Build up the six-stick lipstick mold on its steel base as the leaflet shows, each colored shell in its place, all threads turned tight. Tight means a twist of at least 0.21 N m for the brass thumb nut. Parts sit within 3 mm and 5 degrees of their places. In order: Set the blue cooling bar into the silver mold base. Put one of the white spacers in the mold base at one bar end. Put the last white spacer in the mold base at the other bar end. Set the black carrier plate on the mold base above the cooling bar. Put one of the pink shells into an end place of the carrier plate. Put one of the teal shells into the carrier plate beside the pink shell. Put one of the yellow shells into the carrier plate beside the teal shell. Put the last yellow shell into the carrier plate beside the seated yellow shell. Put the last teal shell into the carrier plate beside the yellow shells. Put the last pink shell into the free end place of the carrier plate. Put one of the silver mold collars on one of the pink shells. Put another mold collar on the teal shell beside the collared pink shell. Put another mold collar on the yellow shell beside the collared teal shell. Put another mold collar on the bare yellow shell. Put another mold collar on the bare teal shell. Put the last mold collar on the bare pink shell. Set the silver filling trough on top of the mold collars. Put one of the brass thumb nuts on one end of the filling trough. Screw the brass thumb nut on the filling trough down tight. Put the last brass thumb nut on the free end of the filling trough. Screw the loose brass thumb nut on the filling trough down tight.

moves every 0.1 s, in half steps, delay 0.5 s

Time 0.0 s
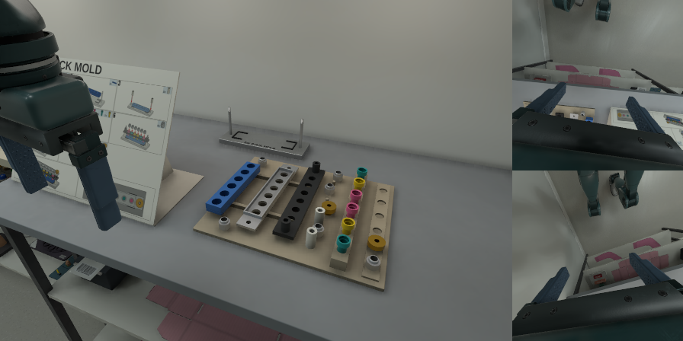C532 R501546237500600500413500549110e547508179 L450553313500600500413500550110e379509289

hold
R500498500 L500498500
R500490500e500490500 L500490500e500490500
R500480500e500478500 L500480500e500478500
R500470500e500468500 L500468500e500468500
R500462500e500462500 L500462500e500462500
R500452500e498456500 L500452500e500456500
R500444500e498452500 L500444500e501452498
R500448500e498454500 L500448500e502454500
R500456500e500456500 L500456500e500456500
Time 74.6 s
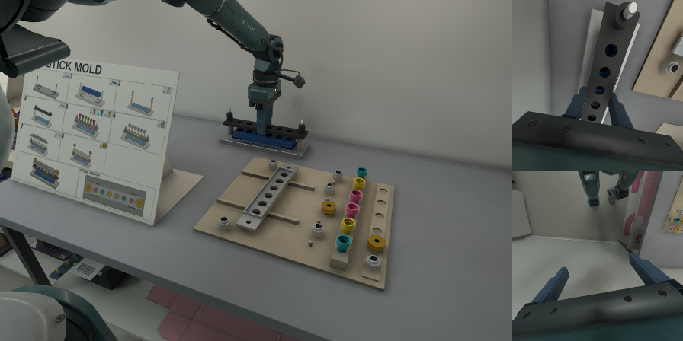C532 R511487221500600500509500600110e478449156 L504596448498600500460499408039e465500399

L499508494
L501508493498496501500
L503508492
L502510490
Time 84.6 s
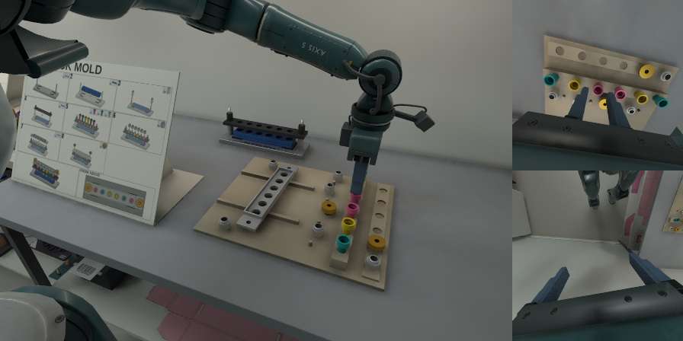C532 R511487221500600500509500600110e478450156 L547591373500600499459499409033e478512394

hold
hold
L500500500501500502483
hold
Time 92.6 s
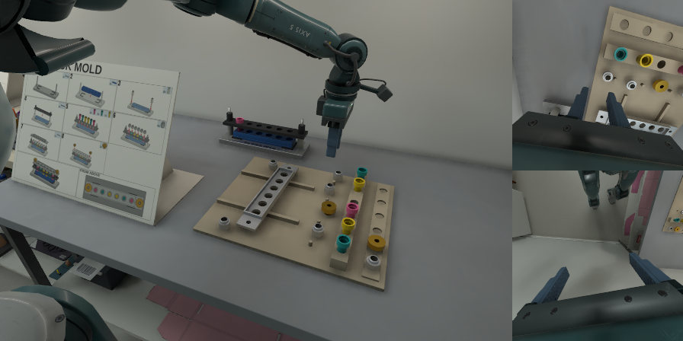C532 R511487221500600500509500600110e478449156 L544590405500600499459499409034e475506396

hold
L502500499
hold
hold
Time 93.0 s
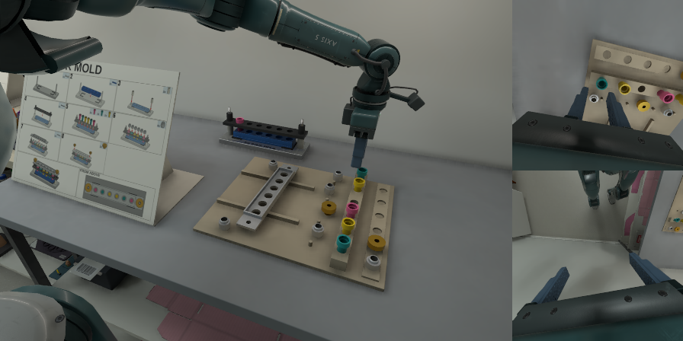C532 R512487221500600500509500600110e478449156 L554591395500600499459499409034e483511392

hold
L500512500
L500524500
L499528498
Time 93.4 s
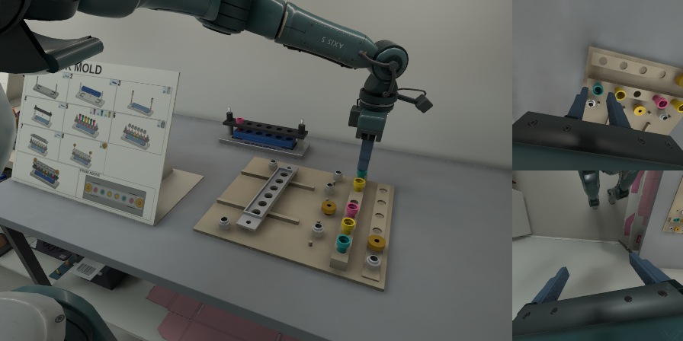C532 R511487221500600500509500600110e478449156 L556591394500600499459499409034e485512391

L500522500
L500514500
hold
hold
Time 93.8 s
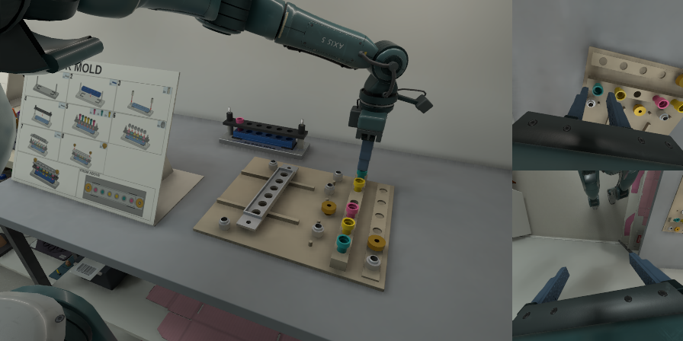C532 R511487221500600500509500600110e478449156 L556592394500600499459499409034e485512391

hold
L500500500500500500482
hold
hold
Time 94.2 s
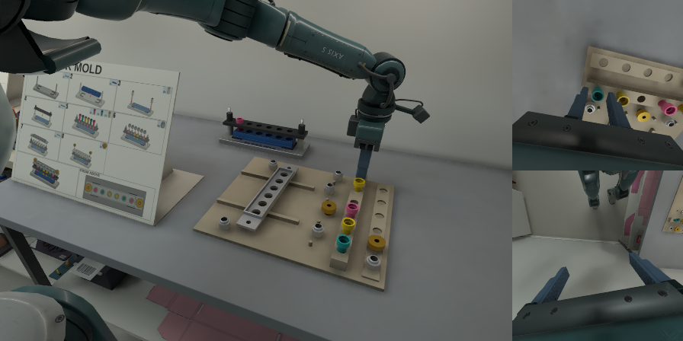C532 R511487221500600500509500600110e478449156 L556597393500600499459499409034e486514390

hold
hold
L500500500500500500494
hold
